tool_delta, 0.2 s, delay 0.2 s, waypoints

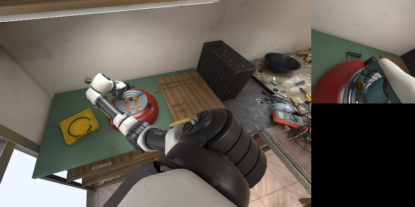R -229 597 548, 0 100 -1, 29 1 96, 26, tips 16 26 124, 24 67 125, 6 67 125, -10 43 56, -22 42 51. Base. Head -51 51. Camera 732, 0 78 63, 100 0 0

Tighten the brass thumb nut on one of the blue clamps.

R500500499499499404501t500499500i500500500m500501500r500498508l501498507 B500500500
